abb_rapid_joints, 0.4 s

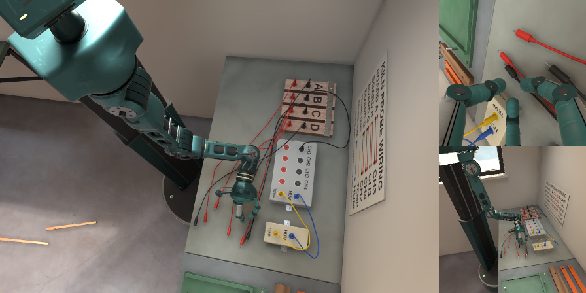R joints -41 0 70 -79 -97 -54, 405 7 72, 47 -50 -72, -22 73 -65, 23, tips 0 -19 152, 17 10 153, -17 10 153. Torso joints 825. Base. Camera 550 -42 1247, -33 15 -93, 70 70 -14
MoveAbsJ [-41.2,-0.4,69.7,-78.8,-97.0,-54.2], vmax, fine, tool0;
g_MoveTo 22.8;
Set_thumb [0.0,-19.2,152.1];
Set_index [17.4,10.1,152.6];
Set_middle [-17.2,9.9,152.6];
Set_torso [825.2];
Set_base [0.0,0.0,0.0];

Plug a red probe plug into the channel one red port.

MoveAbsJ [-35.8,3.0,58.0,-86.0,-89.0,-60.7], vmax, fine, tool0;
Set_thumb [0.0,-18.4,151.8];
Set_index [17.3,10.0,152.6];
Set_middle [-17.1,9.9,152.6];
